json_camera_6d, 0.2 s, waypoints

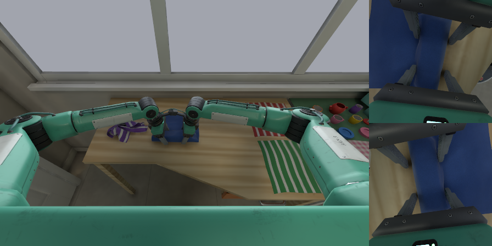R -4 62 759, -24 59 77, -1 -79 61, 75. L -94 65 755, 25 60 76, 0 78 -62, 75. Base. Head 0 52. Camera 1396, 0 -61 -79
{"right": {"position": [-0.004, 0.062, 0.759], "rotation": [-0.970, -0.143, -0.199, -0.009, -0.792, 0.610], "gripper": 0.075}, "left": {"position": [-0.094, 0.065, 0.755], "rotation": [0.967, -0.162, -0.196, 0.005, 0.783, -0.622], "gripper": 0.075}, "base": [0.000, 0.000, 0.000], "head": [-0.002, 0.907]}

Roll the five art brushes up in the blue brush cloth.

{"right": {"position": [-0.005, 0.064, 0.757], "rotation": [-0.970, -0.142, -0.199, -0.010, -0.790, 0.613], "gripper": 0.072}, "left": {"position": [-0.093, 0.066, 0.754], "rotation": [0.966, -0.168, -0.196, 0.010, 0.782, -0.623], "gripper": 0.072}, "base": [0.000, 0.000, 0.000], "head": [-0.002, 0.907]}
